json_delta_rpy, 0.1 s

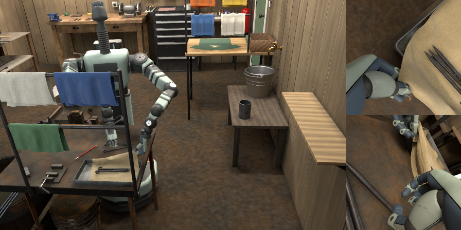R 439 39 746, -1 0 -100, 97 23 -1, 8, tips 14 25 91, 15 54 92, 6 36 62, -8 33 55. L 566 142 776, 14 -90 -41, -22 -43 88, 0, tips 12 -39 105, 19 -44 106, 3 -38 104, -11 -38 102. Base. Camera 1912 309 1724, -88 4 -47, 7 100 -4

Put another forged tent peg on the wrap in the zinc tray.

{"right": {"position": {"x": -0.6, "y": 0.5, "z": -4.1}}}
